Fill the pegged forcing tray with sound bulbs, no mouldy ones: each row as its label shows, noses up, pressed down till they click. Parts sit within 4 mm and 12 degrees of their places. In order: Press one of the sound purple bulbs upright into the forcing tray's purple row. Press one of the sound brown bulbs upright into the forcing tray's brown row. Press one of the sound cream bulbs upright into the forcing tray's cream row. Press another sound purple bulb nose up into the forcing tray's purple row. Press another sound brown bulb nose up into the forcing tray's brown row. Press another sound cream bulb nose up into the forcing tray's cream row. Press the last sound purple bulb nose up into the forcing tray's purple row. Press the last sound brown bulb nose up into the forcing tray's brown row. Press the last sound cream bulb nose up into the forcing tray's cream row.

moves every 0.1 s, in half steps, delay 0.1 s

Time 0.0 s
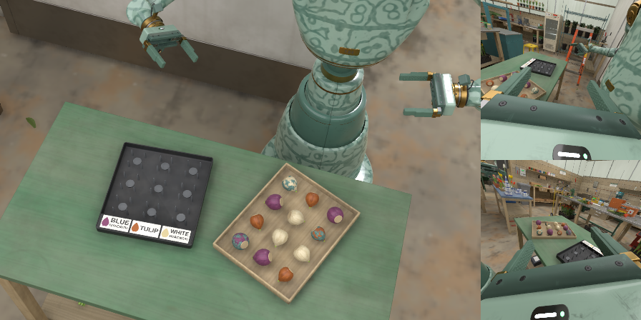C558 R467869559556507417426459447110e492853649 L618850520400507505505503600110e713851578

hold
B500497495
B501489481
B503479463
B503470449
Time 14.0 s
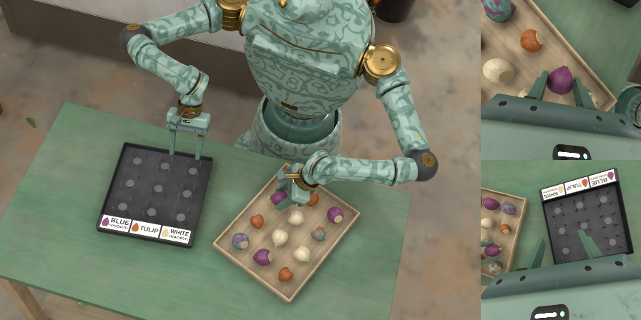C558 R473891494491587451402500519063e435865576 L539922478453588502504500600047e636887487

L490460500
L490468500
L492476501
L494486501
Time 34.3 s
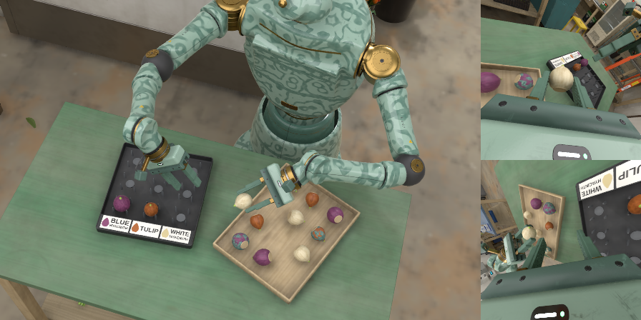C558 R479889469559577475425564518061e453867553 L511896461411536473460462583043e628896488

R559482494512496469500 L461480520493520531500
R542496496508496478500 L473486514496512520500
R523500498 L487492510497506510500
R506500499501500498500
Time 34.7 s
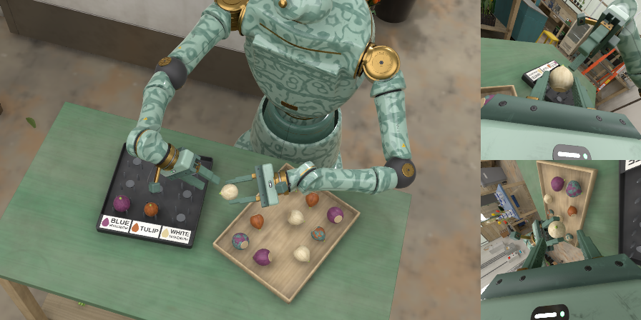C558 R493885468577561485442578522061e462866546 L502891465402513486482460590043e624902490

hold
hold
R507506501498502499500
R516510500500502497500
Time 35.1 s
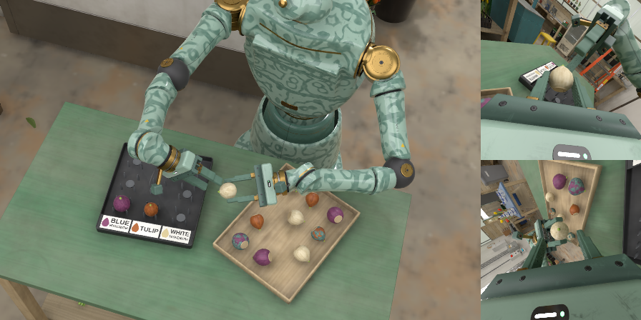C558 R493885467578561485443579522061e462867546 L501891465402511487483460590043e624902490

R530516498501502496500
R539522496501502496500 L500498500
R539524496499502494500
R535520495499504494500
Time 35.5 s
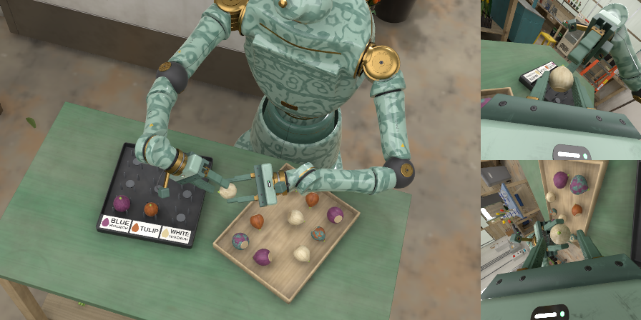C558 R499889467579559484445580524061e462872546 L501891465402512487483460590043e624902490

R524516496501502496500
R514508499500500497460
R508502499500500500460
R503500503500502500460
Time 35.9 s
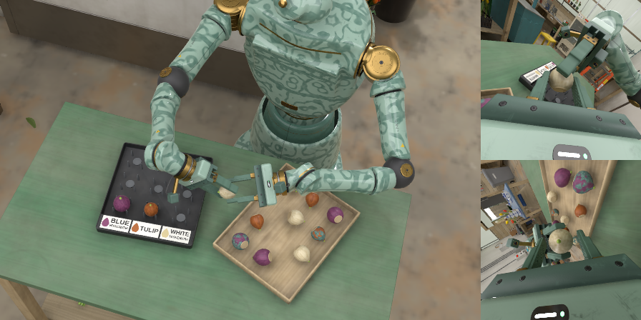C558 R505892466581556483448582524045e463876546 L501891465402512487483460590043e624902490

R502500501500500500490
R502500501500500500490 L499498502500500500531
R502500501500500500490
hold
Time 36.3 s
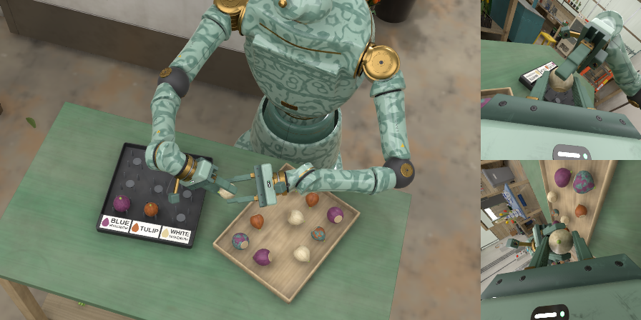C558 R505893466581556483448582525043e463877546 L501891465401511487484460590071e624902490

L502500501
R497496500 L504500501
R483494496499502504500 L518498500500500497500
R467494493494502513500 L536500493498502493500
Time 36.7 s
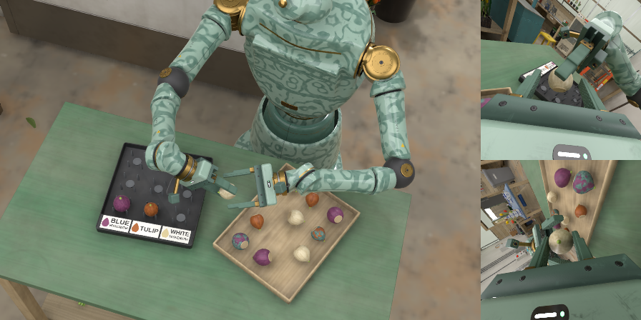C558 R505892466581556483448582525043e463876546 L501891465401512487484460590074e624902490

R449500492489504530500 L550506479494506479500
R437510495486504543500 L556514463488510464483
R432520498484506551500 L556520450485514455500
R432530501483506553500e463500527 L554526443485516452500
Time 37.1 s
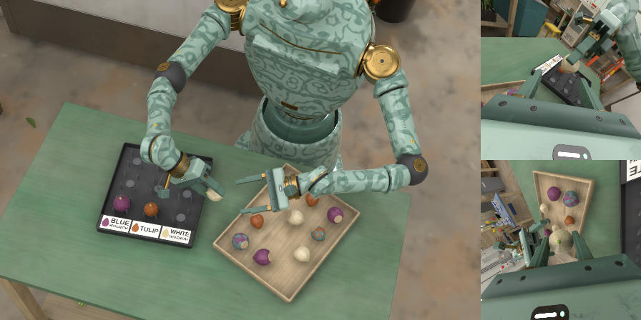C558 R494893464568570476433571520043e460871547 L511893461404526490482467593057e632893488

R435536504483506553500 L552530439485518452500
R439542505483506553500 L547534435484518451500
R445546504481506555500 L543538437484516451500
R449550505483506553500 L539542439484514451500
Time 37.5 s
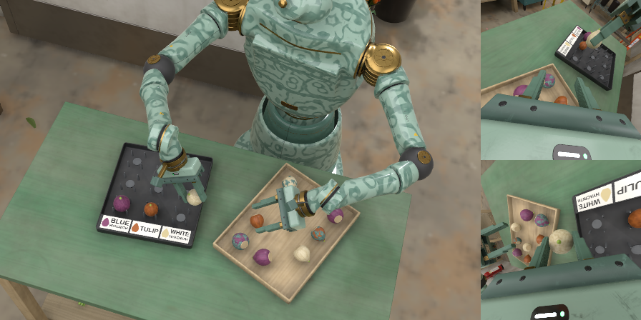C558 R478903464528588461409537516043e450873556 L524900446421561498487486598057e627878483

R459552506484506549500 L533544447485514455500
R468550505485506544500 L525544456489512460500
R482544503490504531500 L518540471491508472500
R493534502495502516500 L510532485494504485500
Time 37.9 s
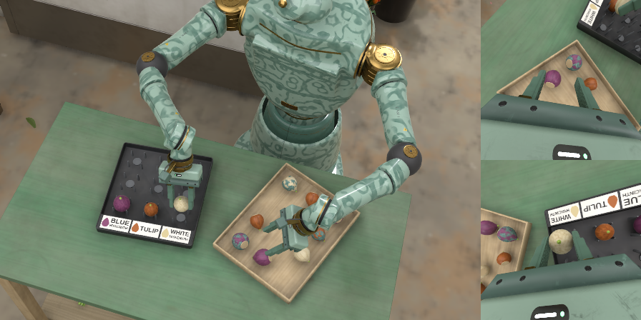C558 R470914465495586450402505518043e446876560 L530910435443582499494498600057e616871482

R499518502497500507500 L504518495
hold
L500500503
L502500501
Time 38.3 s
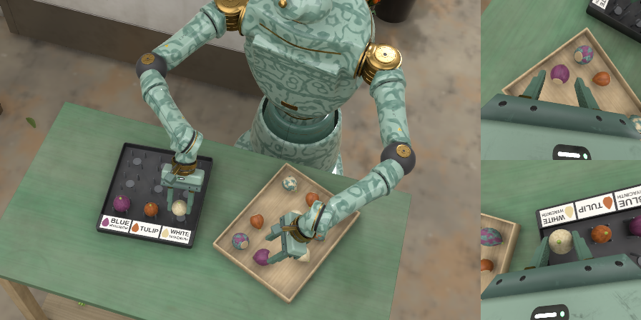C558 R469918465490585448402500518043e446877560 L531913433447585498495500600057e615872482

R502502501 L500500500
R500516500500500503500 L497504500
R500530500 L495512503
R500536500499500502500 L492522504500502500500
